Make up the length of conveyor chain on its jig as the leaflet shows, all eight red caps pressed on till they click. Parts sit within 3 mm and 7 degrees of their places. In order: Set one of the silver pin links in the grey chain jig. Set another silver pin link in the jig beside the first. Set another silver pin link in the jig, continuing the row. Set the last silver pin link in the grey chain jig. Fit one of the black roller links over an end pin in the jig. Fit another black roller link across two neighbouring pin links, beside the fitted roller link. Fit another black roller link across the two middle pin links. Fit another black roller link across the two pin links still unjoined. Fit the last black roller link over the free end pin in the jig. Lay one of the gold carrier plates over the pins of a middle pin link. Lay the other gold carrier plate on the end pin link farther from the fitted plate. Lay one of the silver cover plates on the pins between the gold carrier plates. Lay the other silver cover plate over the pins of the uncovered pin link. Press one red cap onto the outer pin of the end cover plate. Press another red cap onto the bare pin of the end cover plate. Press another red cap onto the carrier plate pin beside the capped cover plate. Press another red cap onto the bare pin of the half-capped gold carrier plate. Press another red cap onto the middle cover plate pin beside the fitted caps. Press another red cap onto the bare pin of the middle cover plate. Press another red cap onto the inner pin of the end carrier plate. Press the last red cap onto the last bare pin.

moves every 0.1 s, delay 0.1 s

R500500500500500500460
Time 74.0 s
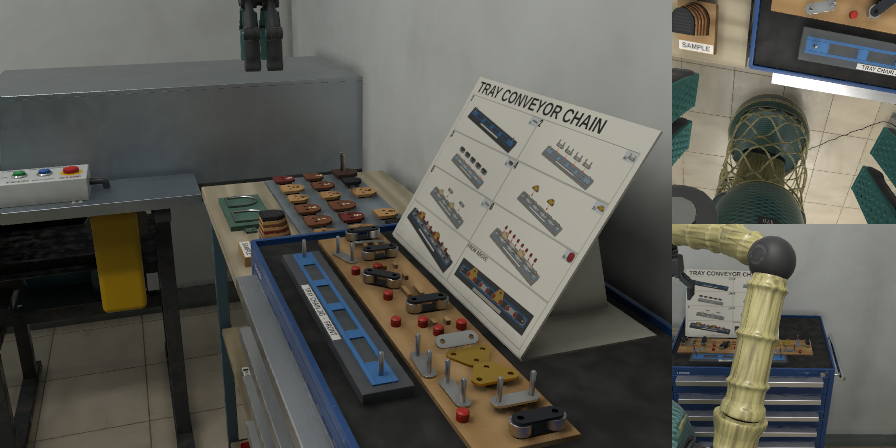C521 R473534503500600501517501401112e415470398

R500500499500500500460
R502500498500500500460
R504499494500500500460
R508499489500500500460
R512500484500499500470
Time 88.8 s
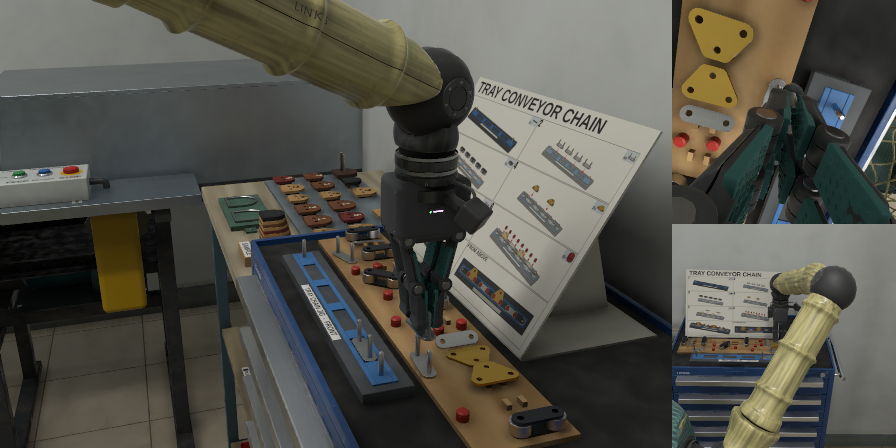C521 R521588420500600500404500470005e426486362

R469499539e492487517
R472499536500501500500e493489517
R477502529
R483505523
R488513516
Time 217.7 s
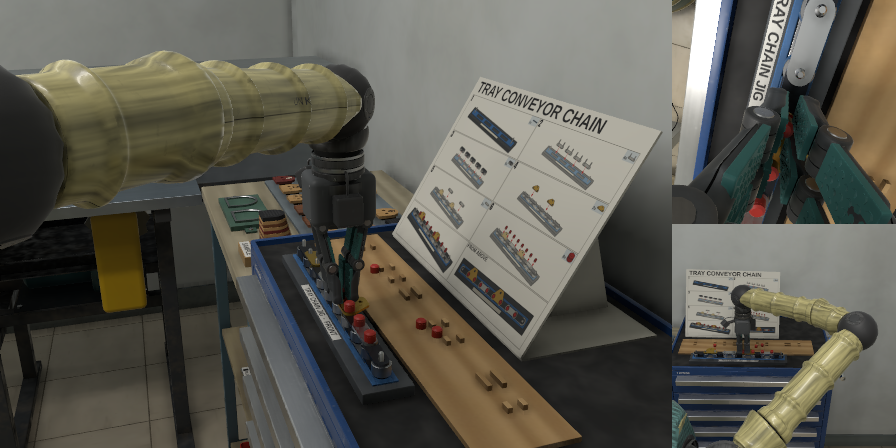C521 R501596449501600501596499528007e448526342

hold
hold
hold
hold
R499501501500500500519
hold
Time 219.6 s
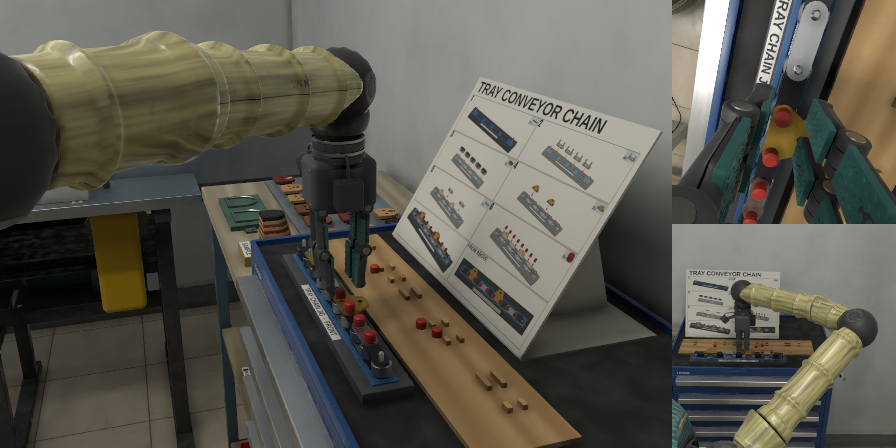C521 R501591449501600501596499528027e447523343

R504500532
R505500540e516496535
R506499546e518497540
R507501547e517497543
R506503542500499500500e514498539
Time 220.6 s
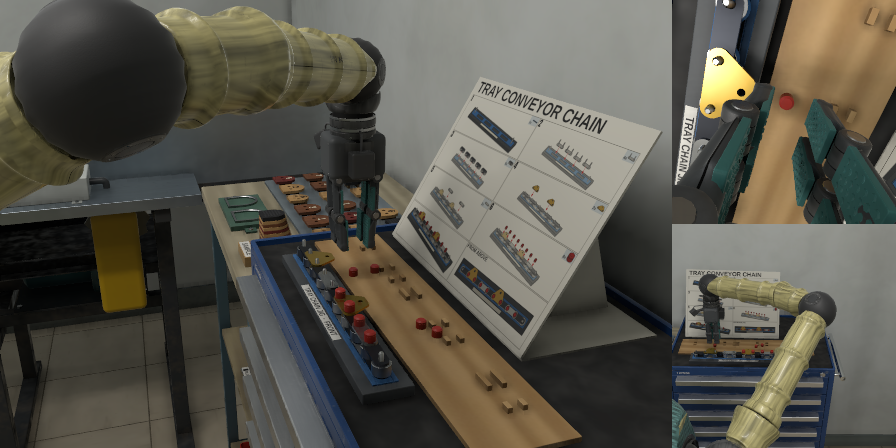C521 R506592484500600500596500529027e459520374

hold
hold
R500505500500500500497
R500510500
R500515500
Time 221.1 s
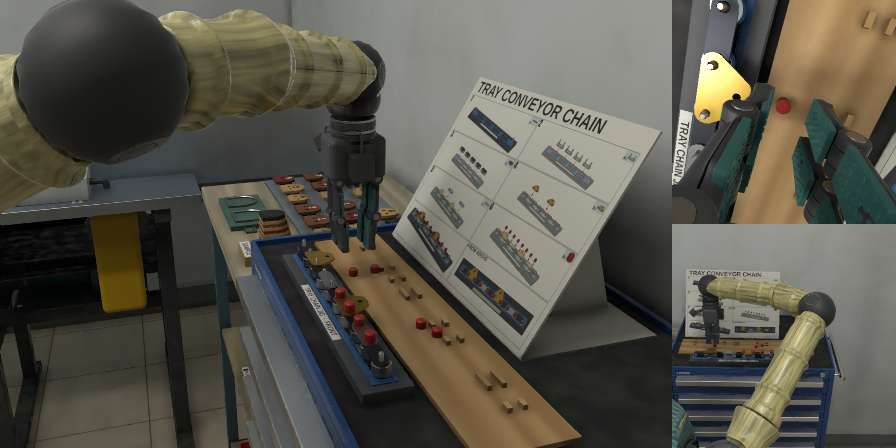C521 R506594484500600501596499529025e459521374

R499518500
R499518500
R500515500e504508499
R500510500
R500505500
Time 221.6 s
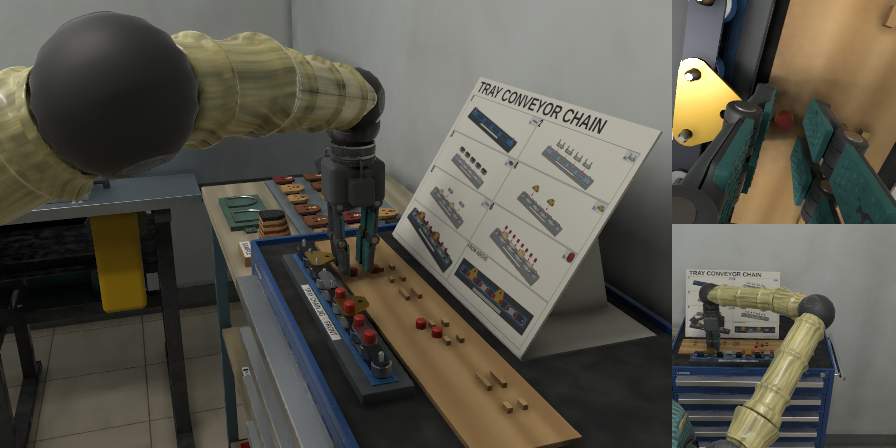C521 R506602484500600501596500529024e461524374

R500502500
hold
R500500500500500500477
hold
hold
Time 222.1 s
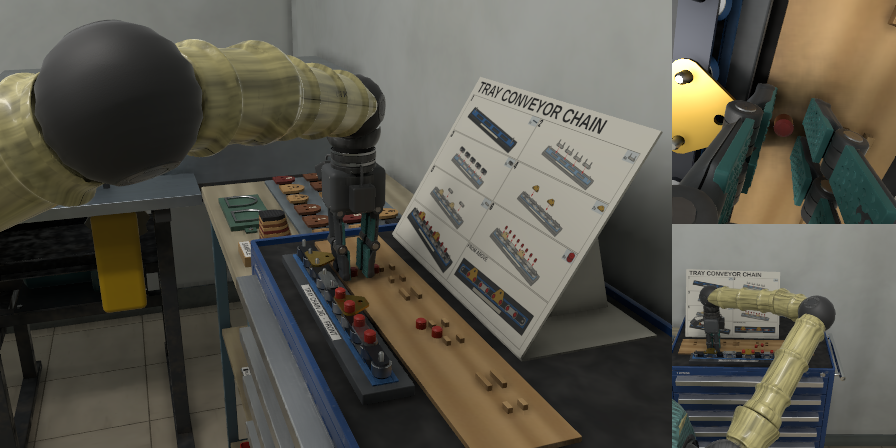C521 R506604484500600501596500529023e461525374

hold
hold
hold
hold
hold
R500494501
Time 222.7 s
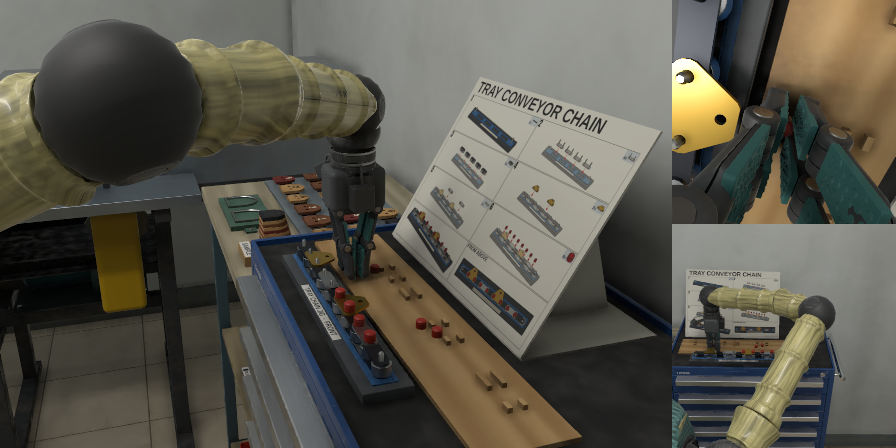C521 R506604484500600501596500529008e461525374

R499487500
R498478496
R497472491e492490490
R494474482e490492482
R492481474e488494475
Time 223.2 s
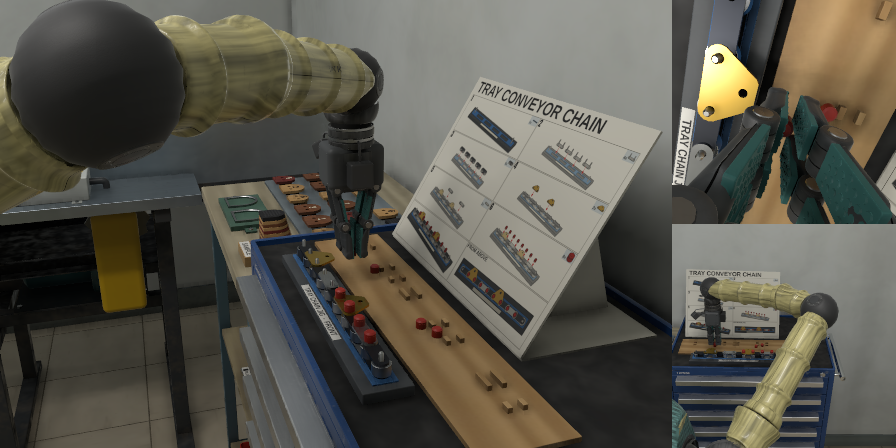C521 R505594481501600501596499529008e459521372

R490489467e487497468
R488497464e486500465
R489501465e487503467
R490503470e489504472
R493505480e493504481
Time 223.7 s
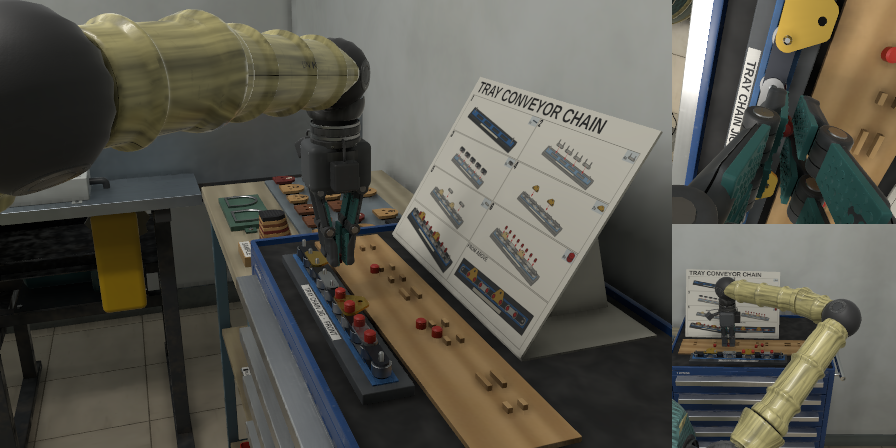C521 R500590463501600501596499529008e452520355

R496506488
R499504495
R500501499
hold
hold
R500501501
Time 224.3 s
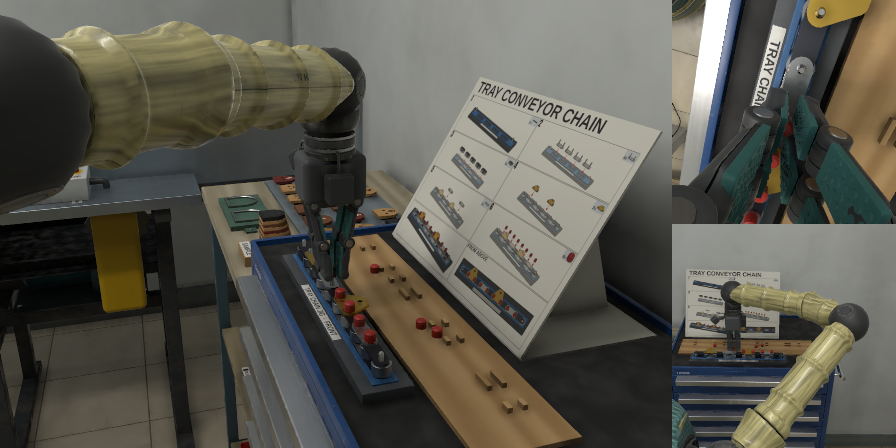C521 R498592458500600501596500529008e450521349

R500503501
R500504501
R500504501
R500504501
R500505500
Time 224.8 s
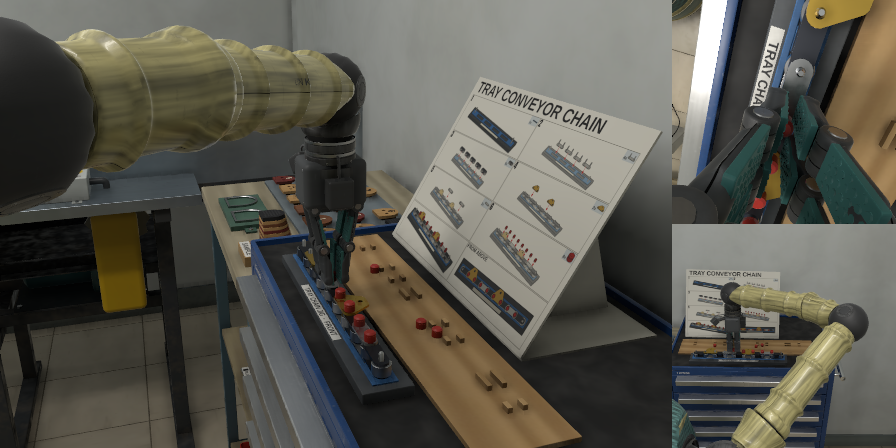C521 R498594458500600501596500529008e450522349

R499505500
R499506500
R500506501
R500508501
R500510501
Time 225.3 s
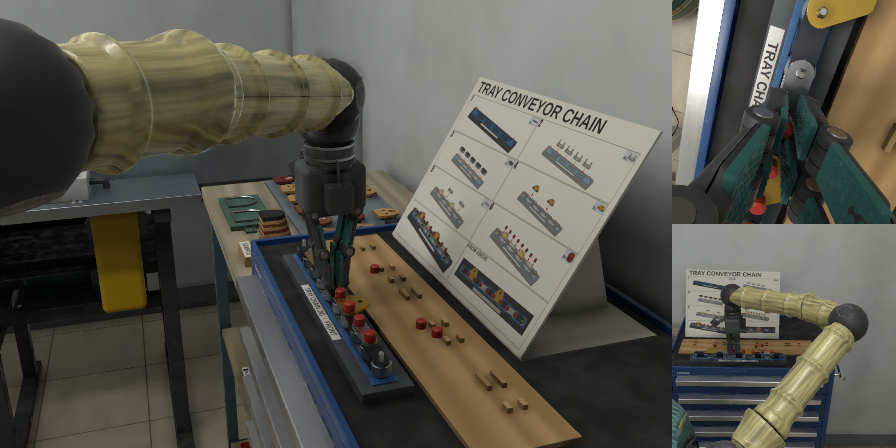C521 R498595458501600501596499529008e450522349

R500512500
R500513501
R500515501
R500501501
hold
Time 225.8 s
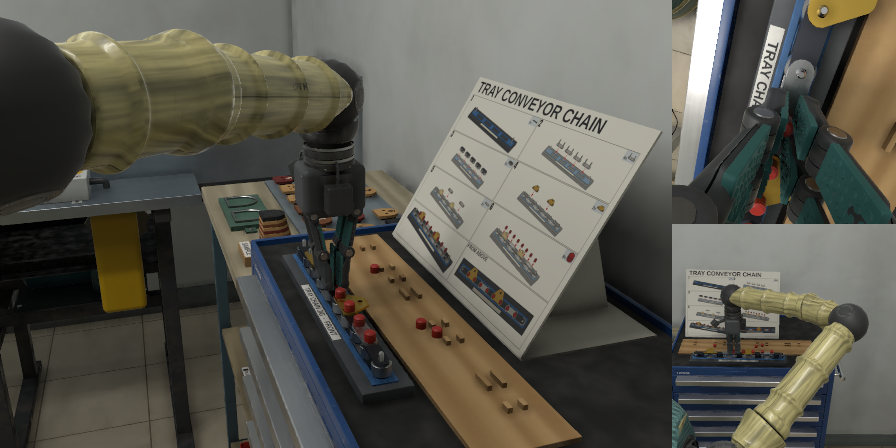C521 R498596458501600501596499529007e450522349

hold
R500501501
hold
hold
R500500501
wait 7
R500500501500500500519
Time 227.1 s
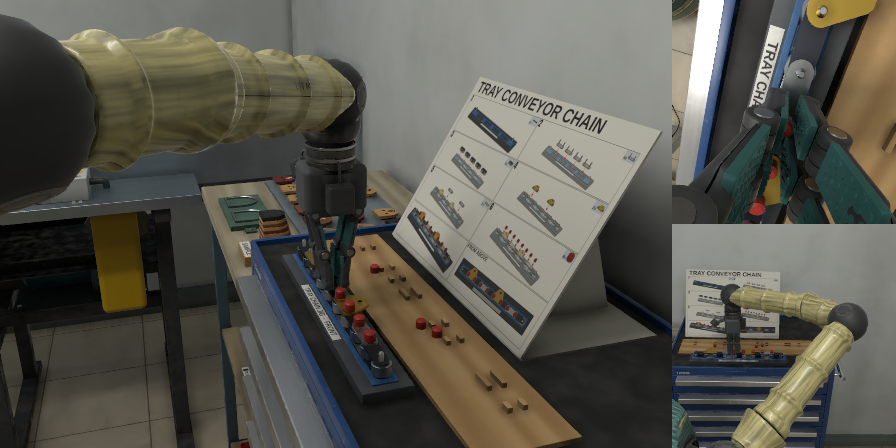C521 R498596458500600501596500529007e450521350

hold
hold
hold
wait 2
R499495500
R499490500500501500500
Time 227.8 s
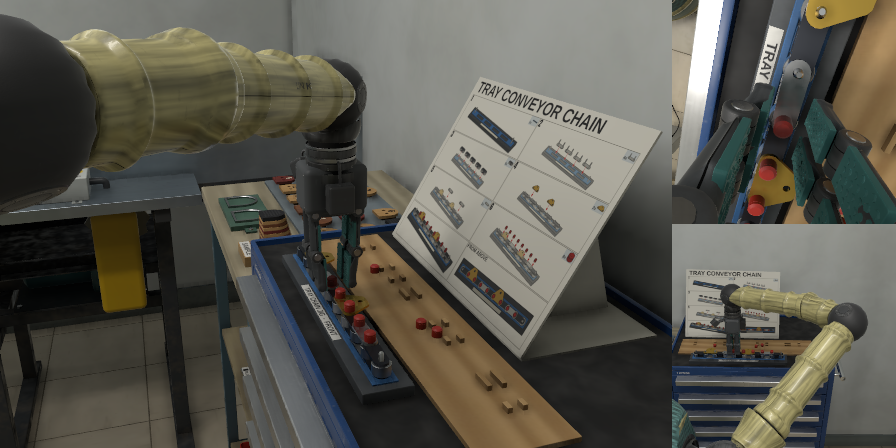C521 R498596458500600501596500529026e450521350

R502488498500504500500
R507490497500508500500
R514494493500517500500
R520498490500526500500e499497501
R527499486500534499500e499497502
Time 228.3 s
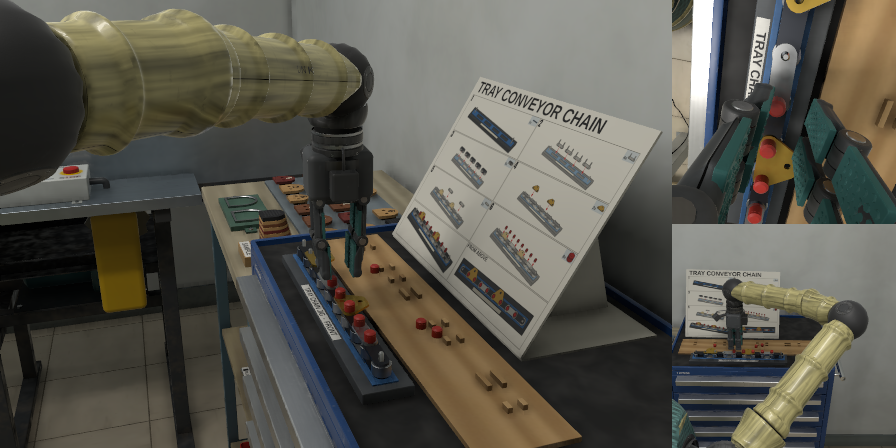C521 R502591457500600501599500515026e449518350

R532500484499540499500e499496504
R534500483500542500500e500495506
R533501483500542500500e500495506
R529506485500537499500e502497506
R524512488499530499500e504501506
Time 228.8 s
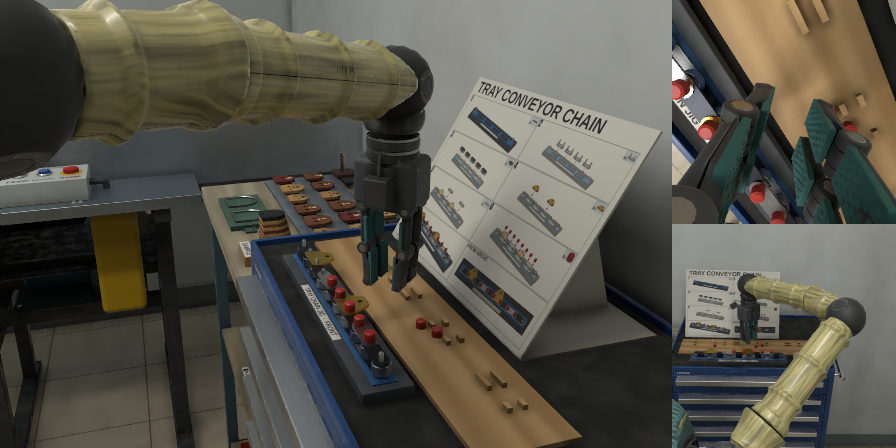C521 R519591448500600501583501445026e448517352

R516515492500520499500
R509513496500512499500
R503506498
R500501500500501500500
hold
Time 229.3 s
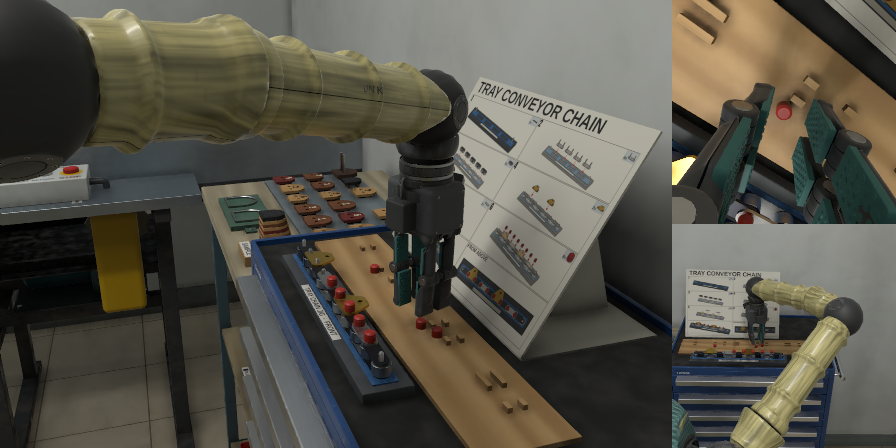C521 R527597444501600500560500420026e450518354

hold
R500505500500500500489
R500509501
R500513501
R500513500
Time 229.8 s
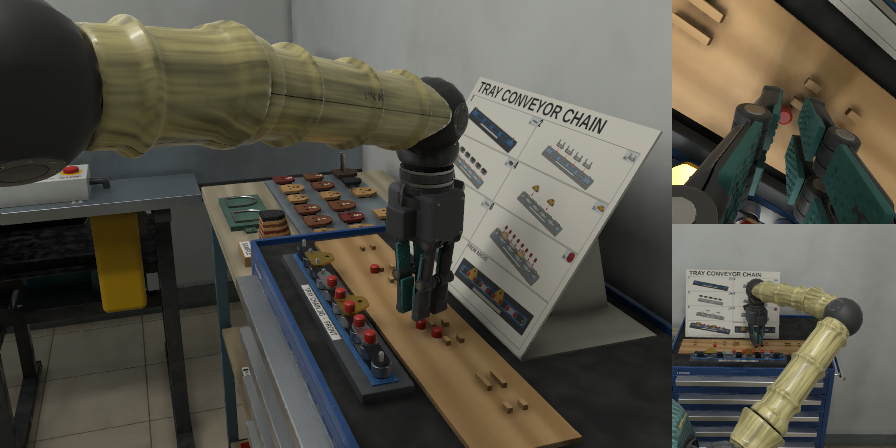C521 R527600444500600501559500419015e450518354

R500510500
R500506500
R499503501499500500500
R499502501499500500485
hold
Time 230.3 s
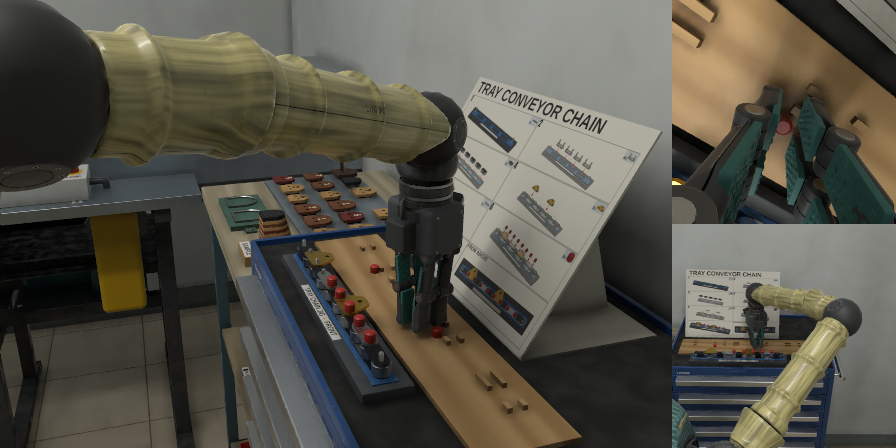C521 R527603444501600500559499419016e451519354

hold
hold
hold
hold
R499495501500499500500
R497488502500497500500e498499498
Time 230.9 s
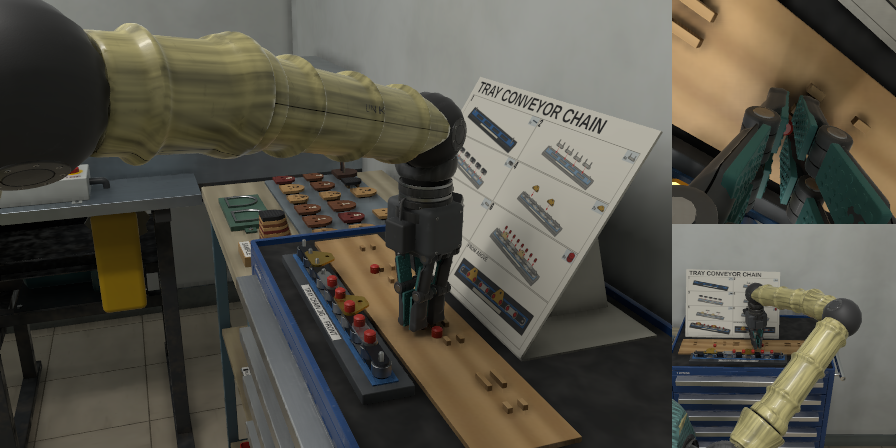C521 R527603444501600500559499420007e451519354

R492478506500491500500e496496498
R485471511500484500500e495492499
R477470518500474500500e495491500
R469476524500466501500e497494501
R464487528500460501500e500499502
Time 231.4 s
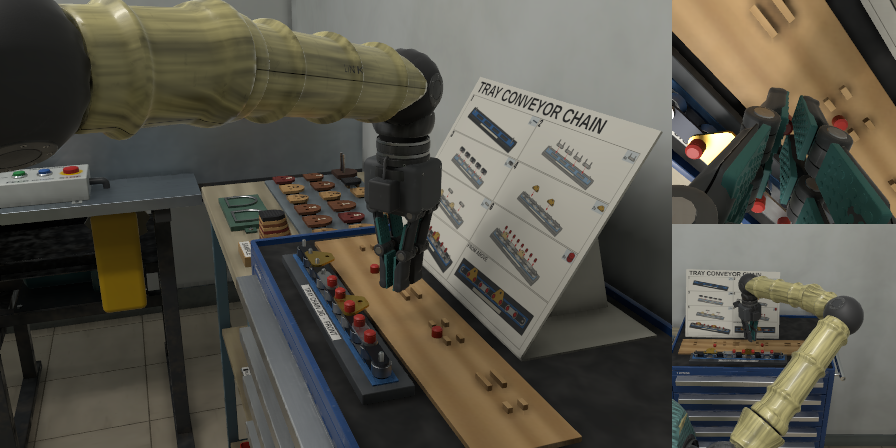C521 R518591450501600500582499442007e449516354

R462496529500457501500e503503503
R463500528500458501500e505504504
R467500525500463501500e505504505
R474502521500470500500e505505504
R481505515501478500500
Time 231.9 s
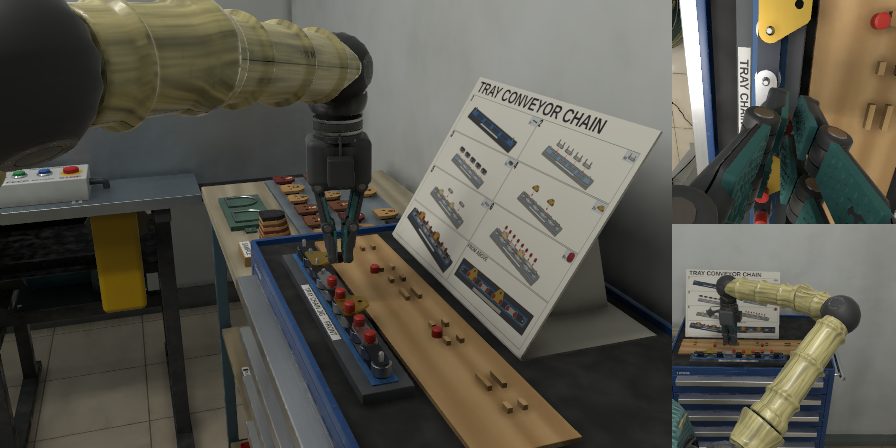C521 R499589464501600500599499513007e450516355

R490508508501488501500
R496508503500496501500
R499505501500499500500
hold
hold
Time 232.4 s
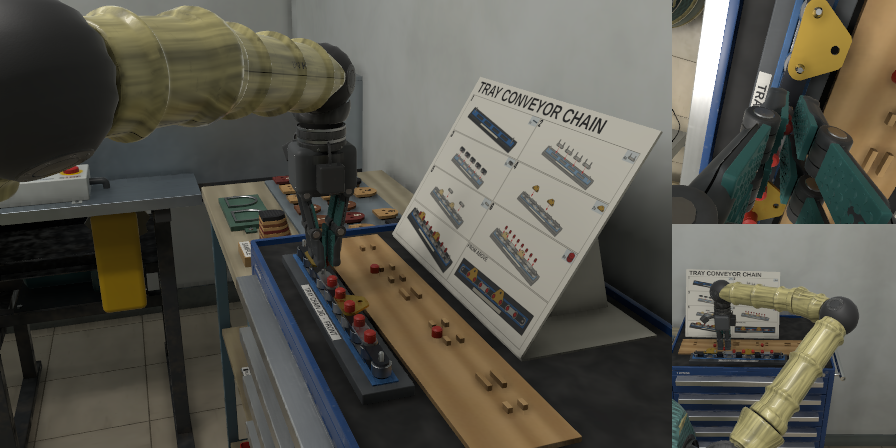C521 R496592467501600500596499529007e452518357

R500500500
R500503501
R500504501
R500505501
R500505500
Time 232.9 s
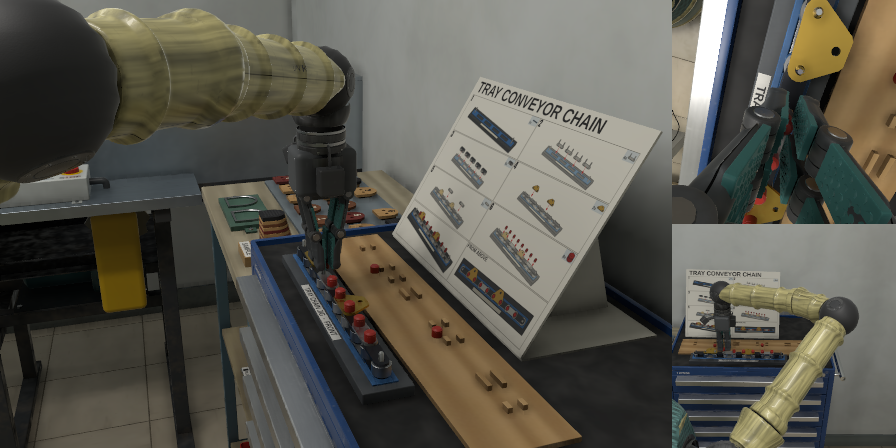C521 R496593467501600501596499528007e452519357

R500505500
R500505500
R500506500
R500507500
R500509500
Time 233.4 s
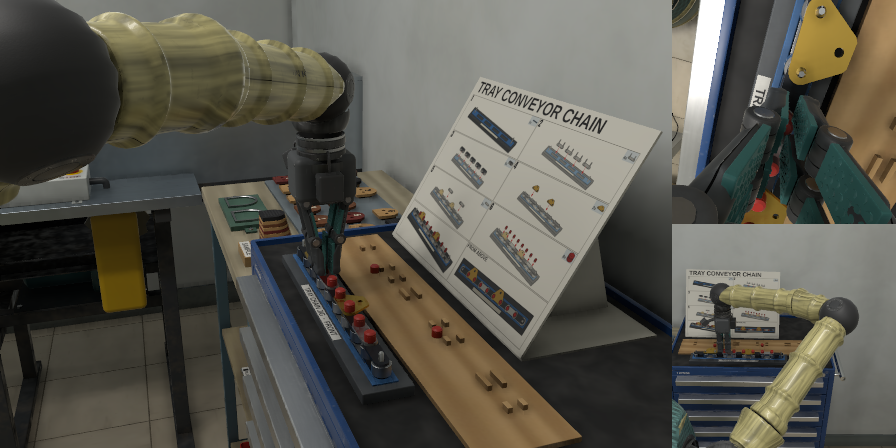C521 R495595467501600501596499528007e452519357

R500511500
R501513500
R501515500
R501501501500500500500
R501501500500500501500
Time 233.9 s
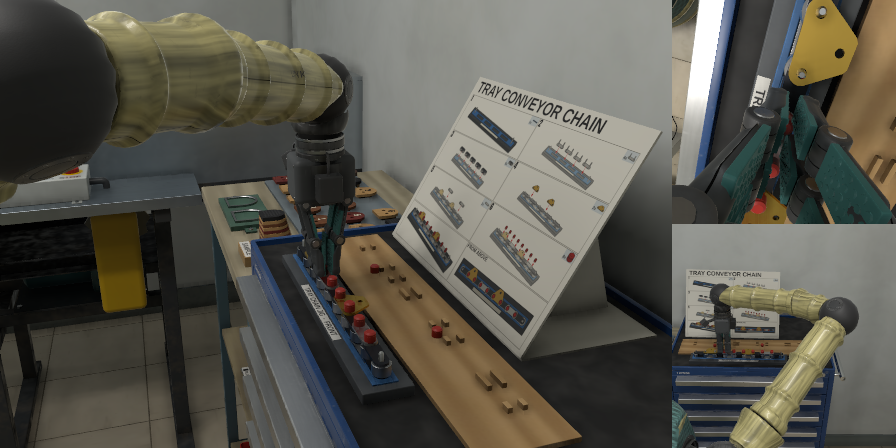C521 R495595467501600501596498528007e452519357

hold
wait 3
R500500500
hold
hold
hold
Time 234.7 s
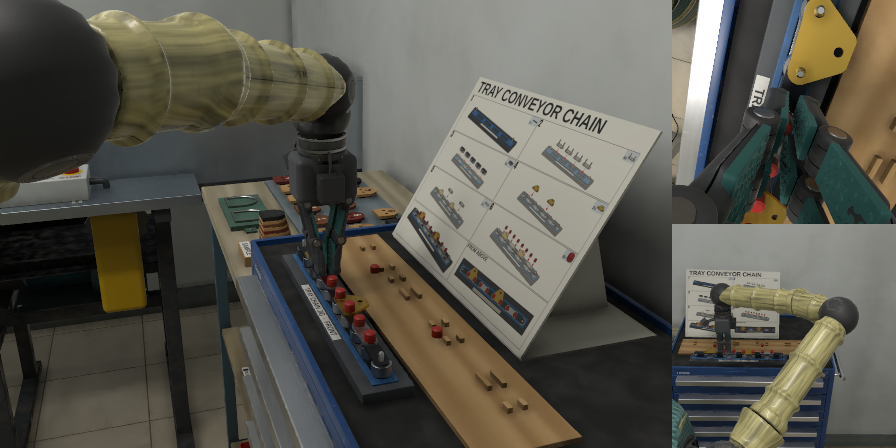C521 R496595467501600501596499528007e452519357

hold
R500500501500500500519
hold
hold
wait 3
R499495500
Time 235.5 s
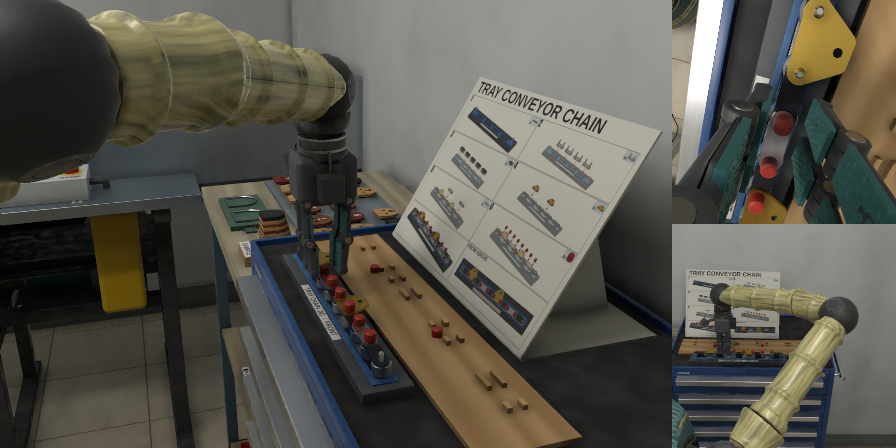C521 R496595467501600501596499528026e452519357

R500490499
R503489497499500500500
R508490493
R517495487
R526498479e500510489
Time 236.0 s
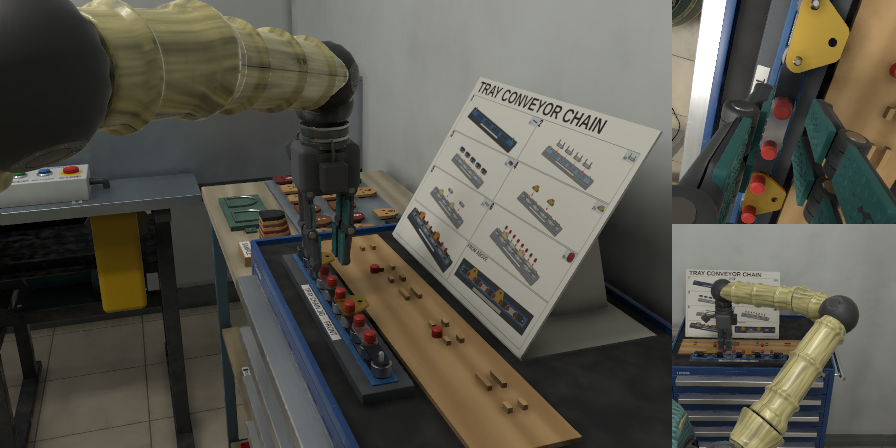C521 R497591466501600500596499528026e451517356

R534500471e501513486
R540501466e500512486
R542500465e500511488
R541501466e502512491
R537507470
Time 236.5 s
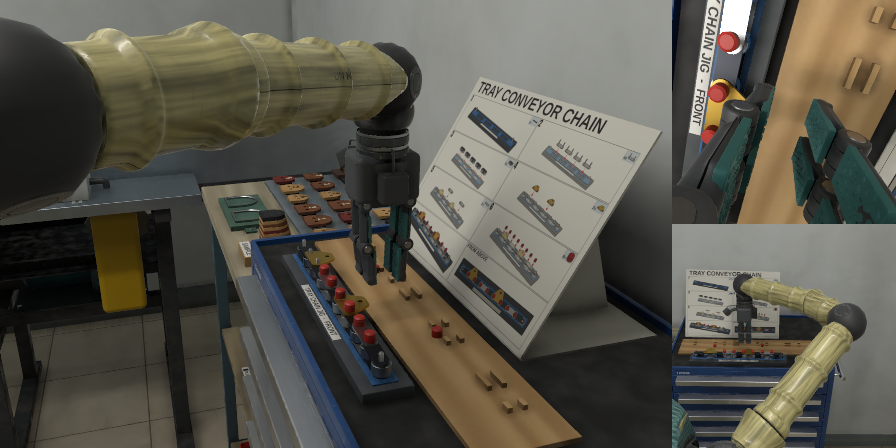C521 R516590450500600500596500528026e451523350

R530514476
R519516484
R511513491
R505506497
hold
